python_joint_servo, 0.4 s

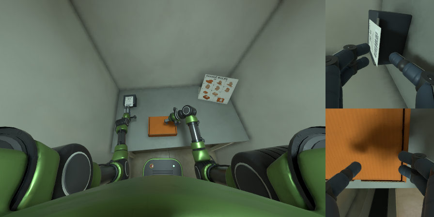R joints -8 -4 101 47 -89 98, 438 -71 913, 4 14 -99, 4 -99 -13, 56, tips 0 -37 146, 12 35 146, -12 36 146. L joints 14 -3 77 7 -39 -13, 603 321 862, 96 9 -26, -26 -2 -97, 29, tips 0 23 146, 12 -23 147, -12 -23 147. Torso joints 755. Base. Head 0 60. Camera 98 1 1744, 50 0 -87, 0 -100 0
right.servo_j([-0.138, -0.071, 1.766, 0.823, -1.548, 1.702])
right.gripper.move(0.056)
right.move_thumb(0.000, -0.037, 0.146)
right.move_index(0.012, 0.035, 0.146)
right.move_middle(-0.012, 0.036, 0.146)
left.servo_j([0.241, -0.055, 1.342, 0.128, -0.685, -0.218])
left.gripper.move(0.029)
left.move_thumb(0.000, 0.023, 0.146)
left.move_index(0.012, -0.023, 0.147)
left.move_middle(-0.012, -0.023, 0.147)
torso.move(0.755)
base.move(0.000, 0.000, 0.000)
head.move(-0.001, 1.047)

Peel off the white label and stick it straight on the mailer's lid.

right.servo_j([0.067, 0.084, 1.587, 1.021, -1.706, 1.597])
right.gripper.move(0.039)
right.move_thumb(0.000, -0.029, 0.146)
right.move_index(0.012, 0.027, 0.146)
right.move_middle(-0.012, 0.028, 0.146)
left.servo_j([0.230, 0.026, 1.244, 0.121, -0.666, -0.205])
left.gripper.move(0.013)
left.move_thumb(0.000, 0.014, 0.146)
left.move_index(0.012, -0.013, 0.147)
left.move_middle(-0.012, -0.016, 0.147)
